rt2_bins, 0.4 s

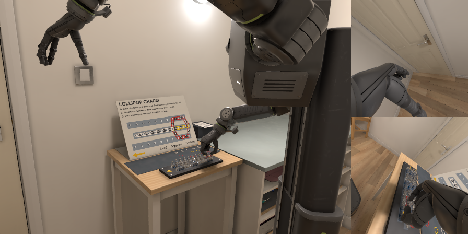R 162 -357 44, 0 0 -100, 94 34 0, 6, tips 15 26 90, 15 53 92, 6 37 62, -8 34 56, -18 33 50. L 569 71 461, 0 0 -100, -100 0 0, 81, tips 13 10 103, 18 -89 104, 3 -89 105, -11 -90 102, -24 -88 86. Base. Camera 238 682 466, 7 -97 -23, -100 -8 1

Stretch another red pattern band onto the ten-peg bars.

0 128 128 143 128 128 128 236 128 128 128 128 128 128 128 128 128 128 128 128 128 128 128 128 128 128 128 128 128 0 128 128 128 128 128 128 128 128 128 128 128 128 128 128 128 128 128 128
